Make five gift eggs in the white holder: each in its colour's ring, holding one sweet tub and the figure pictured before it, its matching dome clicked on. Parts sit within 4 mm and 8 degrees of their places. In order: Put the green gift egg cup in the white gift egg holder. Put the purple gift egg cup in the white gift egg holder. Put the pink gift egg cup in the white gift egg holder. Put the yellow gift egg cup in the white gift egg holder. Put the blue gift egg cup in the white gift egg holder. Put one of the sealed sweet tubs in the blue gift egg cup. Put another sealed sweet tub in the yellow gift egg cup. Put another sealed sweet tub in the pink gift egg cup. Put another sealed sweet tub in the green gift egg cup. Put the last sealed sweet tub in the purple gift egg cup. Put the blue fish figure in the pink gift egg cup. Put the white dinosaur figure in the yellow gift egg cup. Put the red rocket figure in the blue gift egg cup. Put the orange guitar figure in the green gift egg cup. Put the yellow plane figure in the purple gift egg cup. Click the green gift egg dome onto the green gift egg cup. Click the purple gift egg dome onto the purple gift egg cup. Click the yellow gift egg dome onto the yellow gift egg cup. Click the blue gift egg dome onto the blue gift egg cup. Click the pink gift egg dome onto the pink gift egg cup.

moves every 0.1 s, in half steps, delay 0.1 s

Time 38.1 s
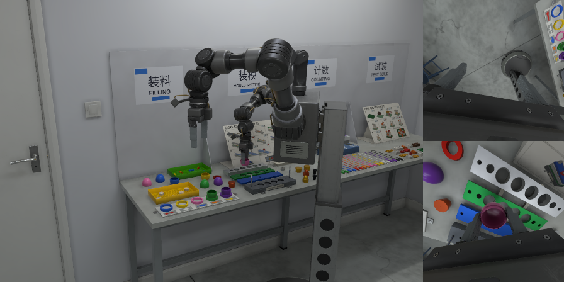C516 R545691781500600501538499593053e573597828 L490597574500600500527500596110e552523559

R407498416e380500433
R410500413e389498429
R412500411e397496422
R415500408e401492413
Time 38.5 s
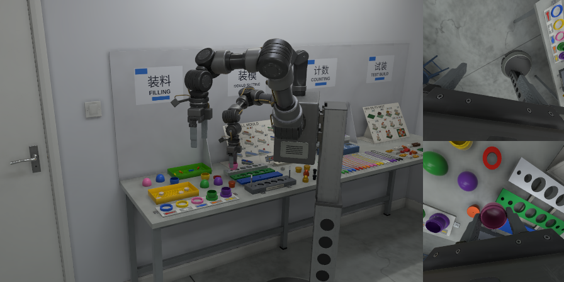C516 R527691764500600501538500593053e551597814 L490597574500600500527500596110e552524559

R417500408e407484406
R419502407e414486402
R422504403e425498400
R425504402e435506400
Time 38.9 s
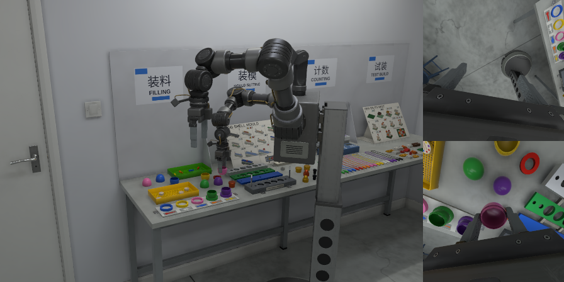C516 R512692746500600501538499593053e534595795 L490597574500600500527500596110e552524559

R425504400
R429506401
R432506398
R434508396
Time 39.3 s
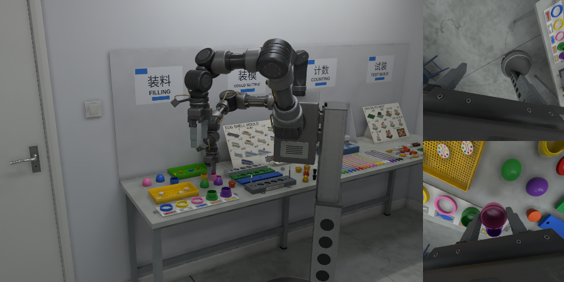C516 R497693726500600501538499593053e523598774 L490597574500600500527500596110e552524559

R437510393
R442512398
R446518405
R457524422
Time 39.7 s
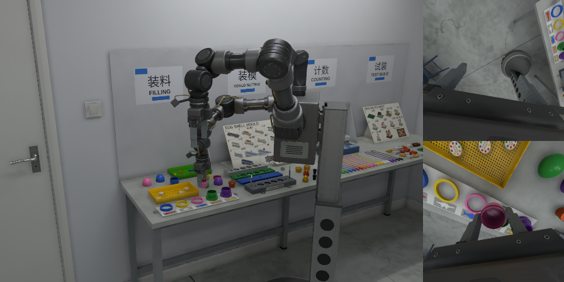C516 R486695705500600501538499593053e518601750 L490597574500600500527500596110e552524559

R473530448
R486532474
R494532492
R498524500
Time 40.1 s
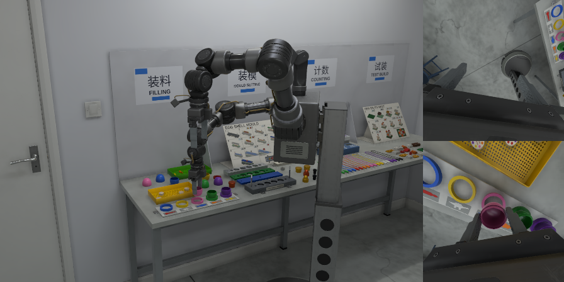C516 R482701698500600501538499593053e519606739 L490597574500600500527500596110e552524559

hold
R500504502
hold
R502500500
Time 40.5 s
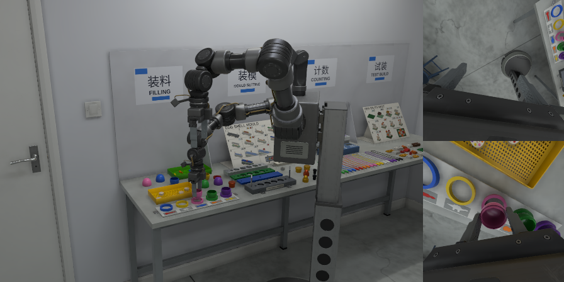C516 R482703698500600501538500593053e519607738 L490597574500600500527500596110e552524559

hold
hold
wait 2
R499508504
R499518506498502500500
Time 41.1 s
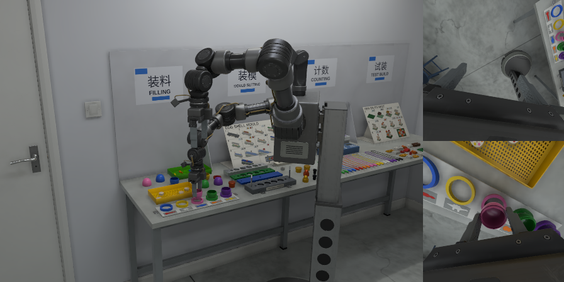C516 R482703698500600501538500593053e519608739 L490597574500600500527500596110e552524559

R499526504
R500526502
R500520500
R500514500
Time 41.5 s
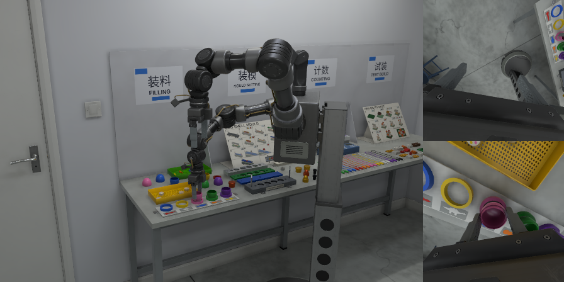C516 R481708699500600500539500592053e519611738 L490597574500600500527500596110e552524559

hold
hold
hold
R500500500500500500513
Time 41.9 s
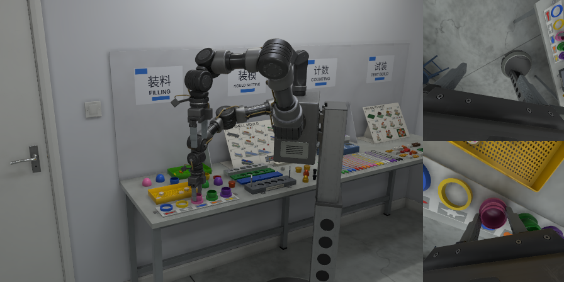C516 R481709699500600500538500592053e520612738 L490597574500600500527500596110e552524559

hold
hold
hold
R502492500
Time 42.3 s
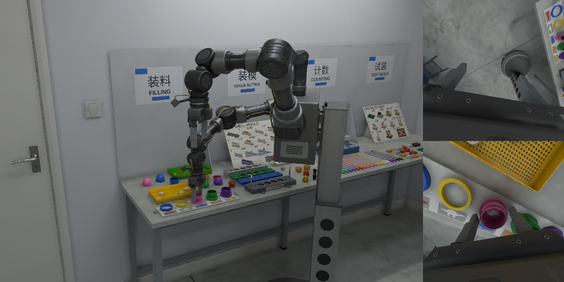C516 R481709699500600500538500592066e520612738 L490597574500600500527500596110e552524559

R502480500
R501466504
R501456513500498500500
R502454533e496458544
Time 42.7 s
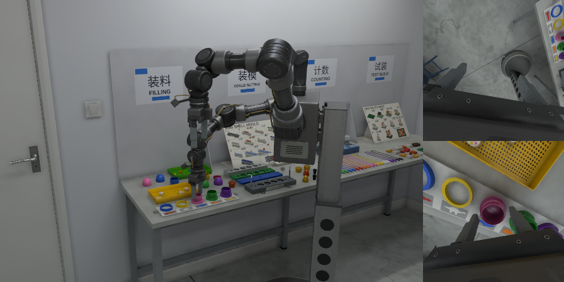C516 R482703700500600500538500592066e519608741 L490597574500600500527500596110e552524559

R507460565
R510470595
R515480612
R516486617
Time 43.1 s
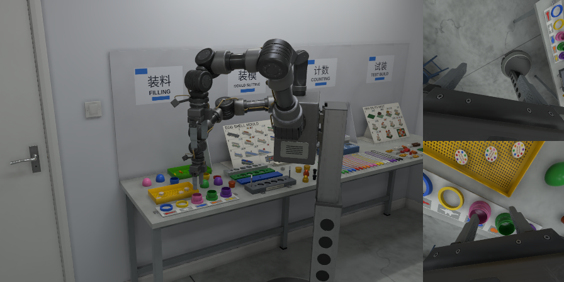C516 R483697716500600500538500593066e519601757 L490597574500600500527500596110e552524559

R515490619
R514494616
R516500617
R514502616
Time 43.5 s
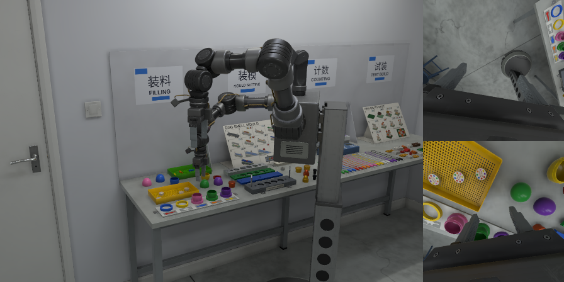C516 R486696739500600500538500593066e525599777 L490597574500600500527500596110e552524559

R514504616e535490578
R514508616e535488570
R516512617
R514518608
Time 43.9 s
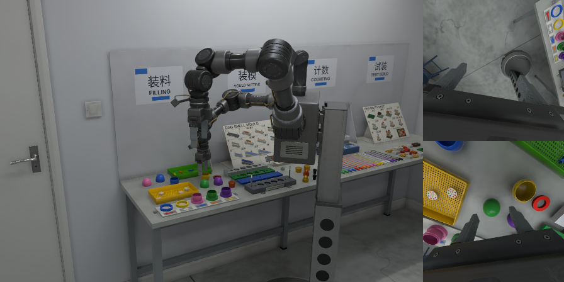C516 R488697762500600500538500593066e532597792 L490597574500600500527500596110e552523559

R513526592
R509528568
R505524540
R502518519
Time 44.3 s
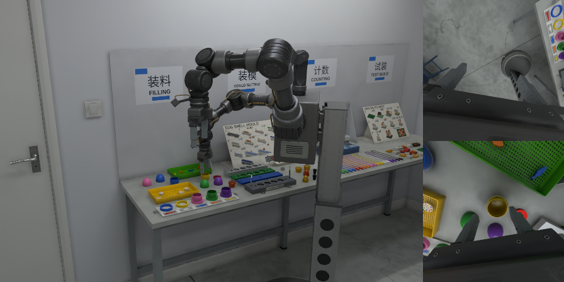C516 R490702776500600499538501593066e537600799 L490597574500600500527500596110e552524559

hold
hold
hold
hold
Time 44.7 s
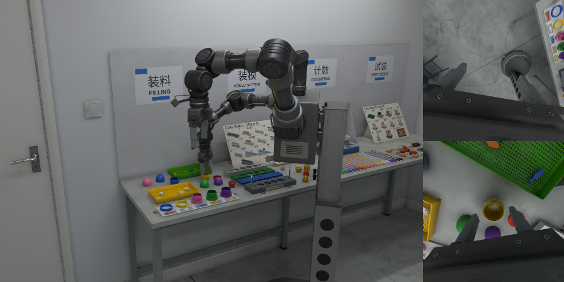C516 R490703777500600500538500593066e537601799 L490597574500600500527500596110e552524559

R502510500
R502520499502502500500
R502530499
R500532500
R502528500
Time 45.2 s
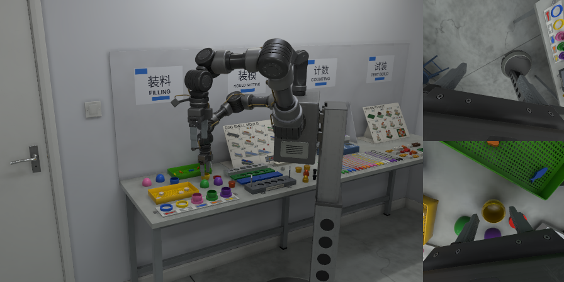C516 R491707777500600501538500592066e537604798 L490597574500600500527500596110e552523559

R502518500
R500508500
hold
hold
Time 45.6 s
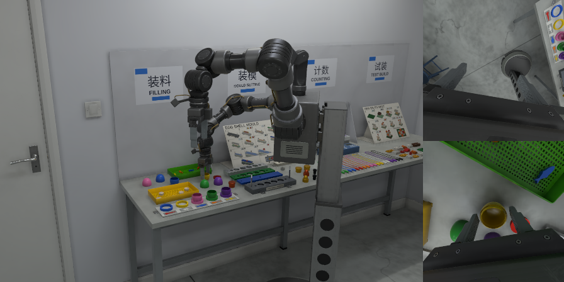C516 R491711777500600501538500592066e536606797 L490597574500600500527500596110e552523559

hold
R500500500500500500485
hold
hold
hold
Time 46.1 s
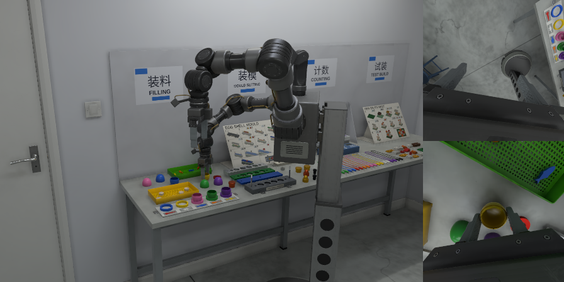C516 R491711777500600501538500592053e536606797 L490597574500600500527500596110e552524559

R500494500
R500482500499498498497
R500466500
R500454500
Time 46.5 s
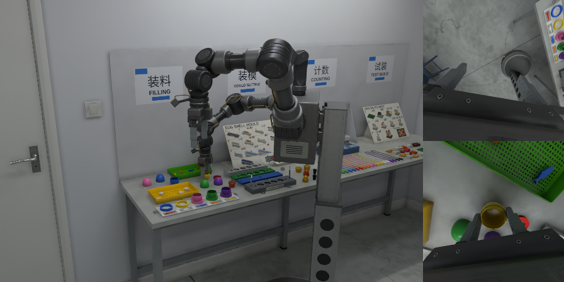C516 R491708777501600500538500593053e536604798 L490597574500600500527500596110e552524559

R507450504
R520456511500502500500
R542462520
R564464532500504500500
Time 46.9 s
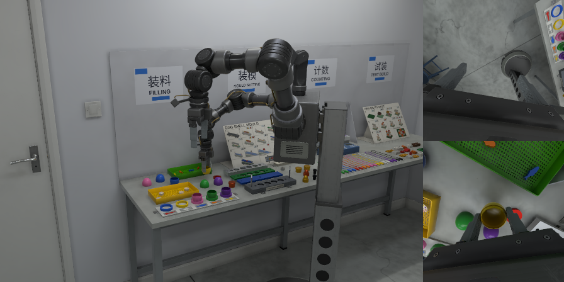C516 R494699778500600500538500592053e540598803 L490597574500600500527500596110e552524559

R578464537e561466564
R581468540e565468565
R568480533498502500500
R552494525
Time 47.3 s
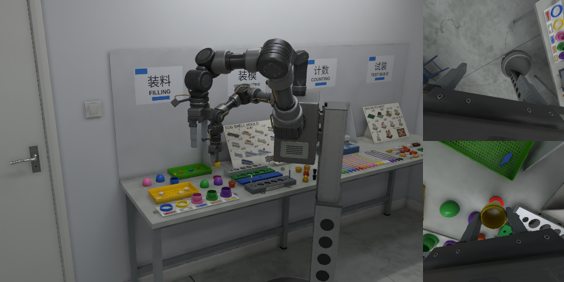C516 R509693786500600500540500592053e552592815 L490597574500600500527500596110e552523559

R530508513
R513518505
R503518503
R500510500
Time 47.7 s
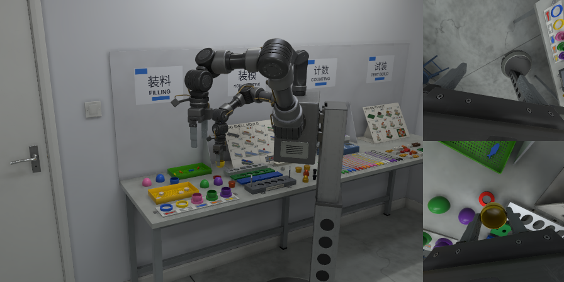C516 R513695788500600499540500591053e555594818 L490597574500600500527500596110e552524559

hold
hold
hold
B500500503
R500500500 B500500511
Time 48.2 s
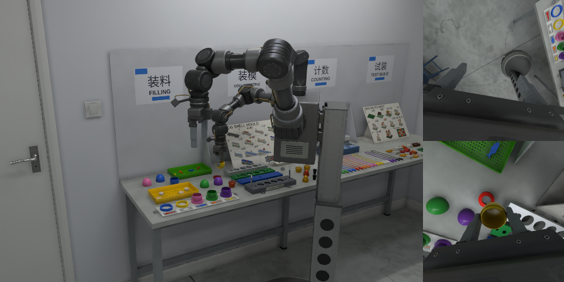C516 R513696788500600499540500591053e555594818 L490597574500600500527500596110e552524559

B500500522
L501500496 B500500535
R499498496 B499500546
B499500555
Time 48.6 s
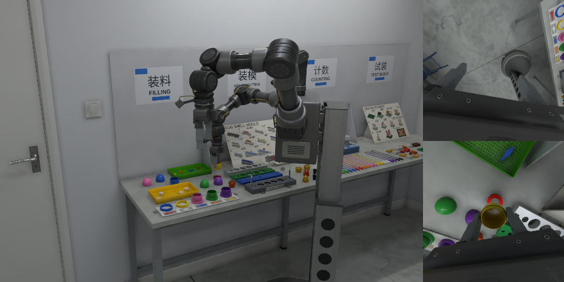C516 R505696780500600499533501594053e542594812 L498597565500600500520500598110e563523554

L503500497 B499500564
B500500570
R500500500 B500500574
L502500500 B499500577
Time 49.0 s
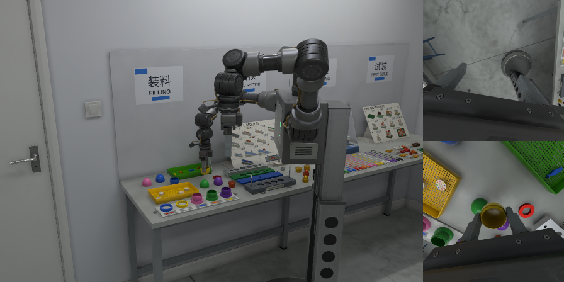C516 R486696757500600500514500599053e515594794 L522597545500600500500500600110e589524546

R500500498 B499500578
B499500579
B499500576
B498500570
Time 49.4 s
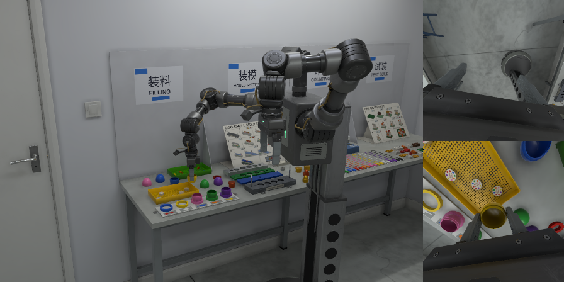C516 R470696725501600500491500600053e490594769 L554597527500600500477500597110e619524544

R500500502 B498501565
B499501558
B499501549
R500500502 L498500500 B499501537
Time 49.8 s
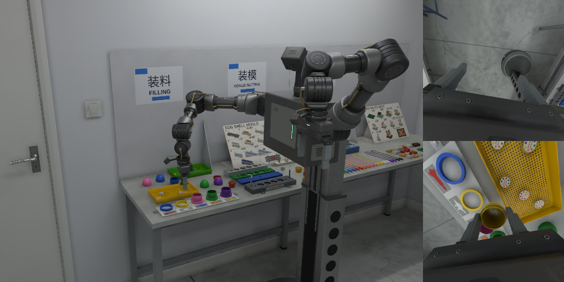C516 R464696698501600500473500596053e476594746 L583597519500600500460500591110e642524548

B499501525
R499500504 L497498503 B499501514
R499500506 L495498503
hold
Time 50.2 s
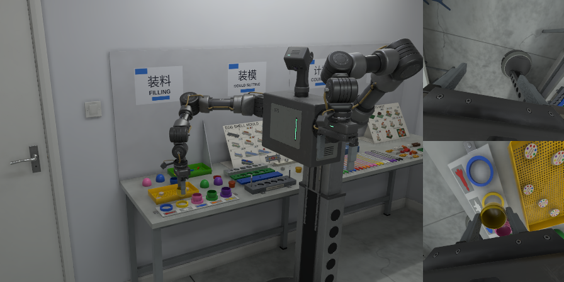C516 R463696689501600500467500594053e472594740 L593597518500600500454500589110e648524549

hold
R500500498 L500500500
hold
hold
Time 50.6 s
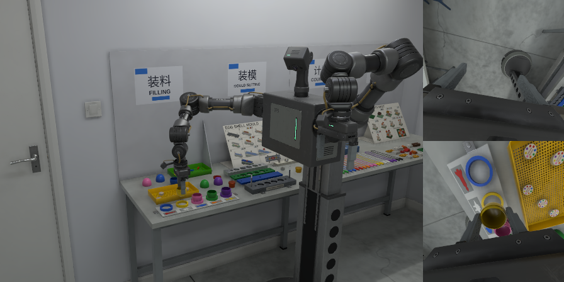C516 R463696689501600500467500594053e472594740 L593597518500600500454500589110e648524549

hold
hold
R500508500 B500500500
R500518500
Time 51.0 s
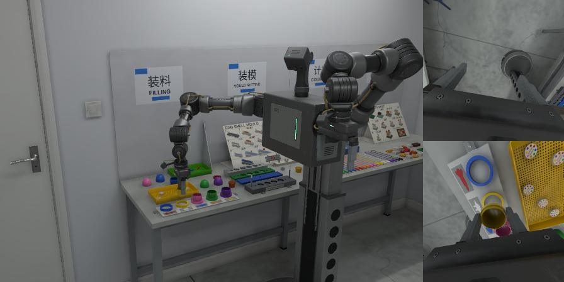C516 R463696689501600500467500594053e473594740 L593597518500600500454500589110e648524549

R500532498
R500542498
R500544498
R500538500
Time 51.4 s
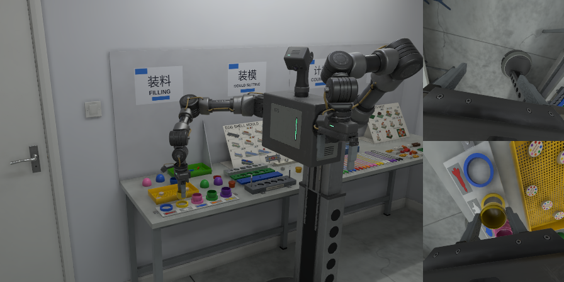C516 R463702689501600500467500594053e472599738 L593597518500600500454500589110e648524550

R500530498
R502524499
R500516500
R500510502
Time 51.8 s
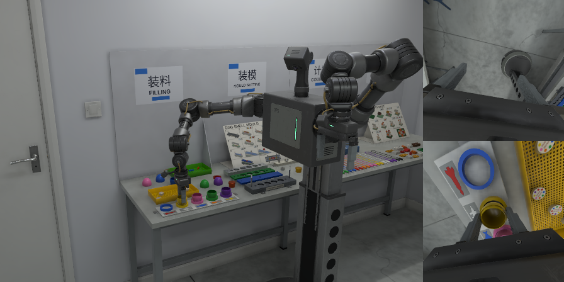C516 R463708689501600500467500594053e472603737 L593597518500600500454500589110e648524550

R500506500
hold
R500502500
hold
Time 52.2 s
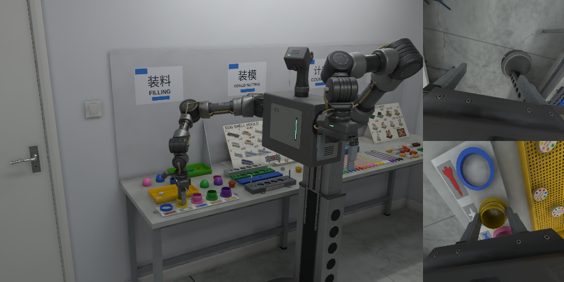C516 R463709689501600500467500594053e472603737 L593597518500600500454500589110e648524549

hold
R500502500500500500513
hold
hold
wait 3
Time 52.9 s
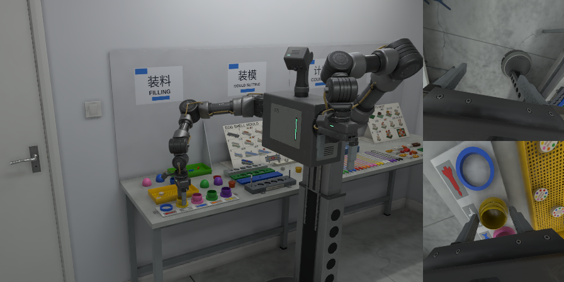C516 R463709689501600500467500594066e472603737 L593597518500600500454500589110e648524549

R500490500
R500476500
R499462506
R496454516
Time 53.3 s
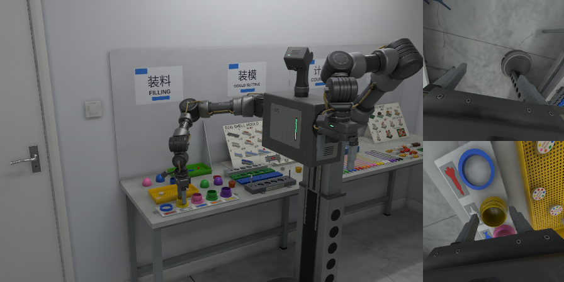C516 R463705689500600500467500594066e472601738 L593597518500600500454500589110e648524549

R491454539
R485462572500502500500e513464567
R478472602
R475482615
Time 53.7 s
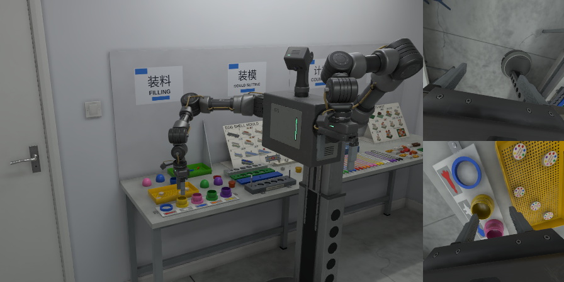C516 R460698701500600500467500595066e475594750 L593597518500600500454500589110e648523549

R473490621
R473494623500502500500
R473498623e543508588
R473502621
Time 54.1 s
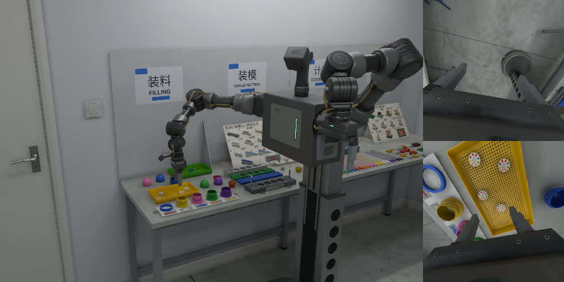C516 R454696725500600500468501595066e482594769 L593597518500600500454500589110e648524549

R473508621500502500500
R471512621
R473518615502502500500
R478522600
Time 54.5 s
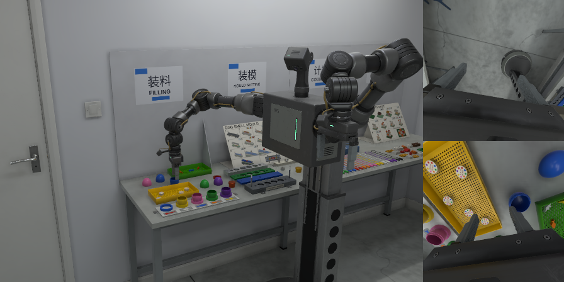C516 R449698749500600499469501595066e489596780 L593597518500600500454500589110e648524550

R484526576
R489524545
R493518521
R498510508
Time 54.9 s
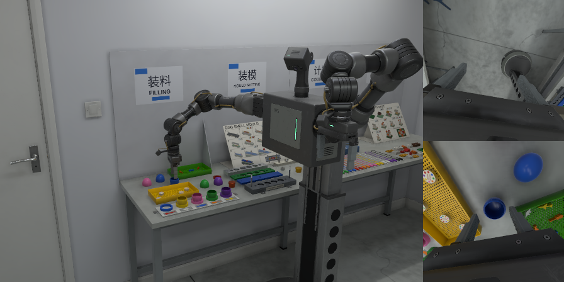C516 R446703760500600500469500595066e491598782 L593597518500600500454500589110e648524550

hold
R500500498
R500500498500502500500
hold
R500500500
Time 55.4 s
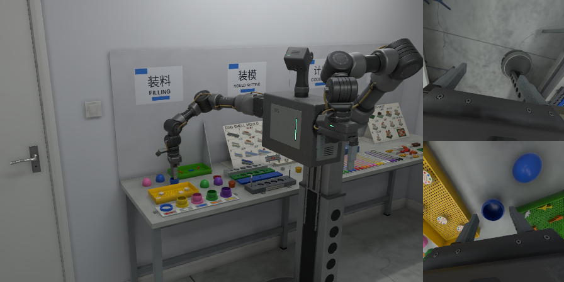C516 R446703760500600500470500595066e491598782 L593597518500600500454500589110e648524550

R500500500
R500508498
R502520499
R502530499
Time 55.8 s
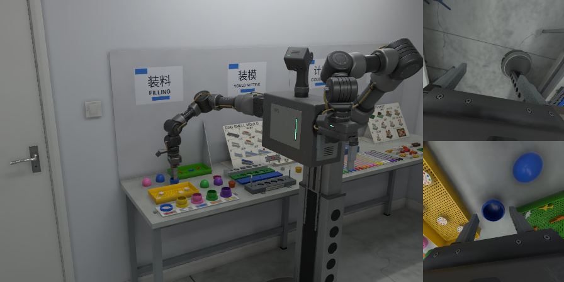C516 R446705759500600500470500595066e490599782 L593597518500600500454500589110e648524550

R500534500
R500528500
R500518500
hold
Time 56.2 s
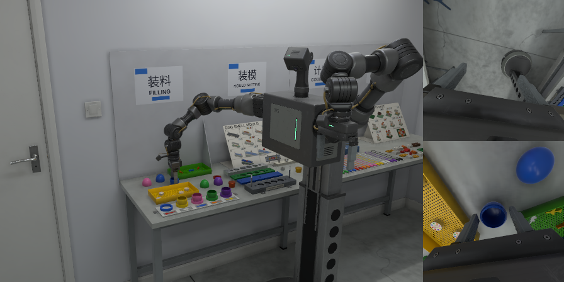C516 R446711759501600500470500595066e489602780 L593597518500600500454500589110e648524550

hold
R500500500
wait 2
R500500500500500500485
hold
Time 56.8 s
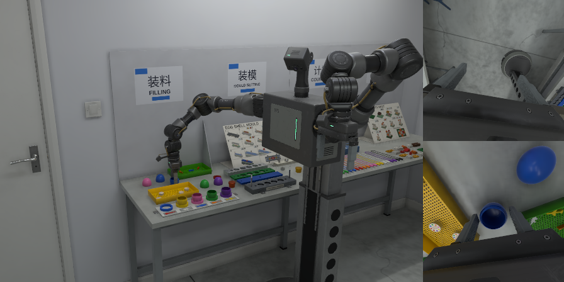C516 R446711759500600500470500595064e489602780 L593597518500600500454500589110e648524550

hold
hold
R500492500
R500482500500500500497
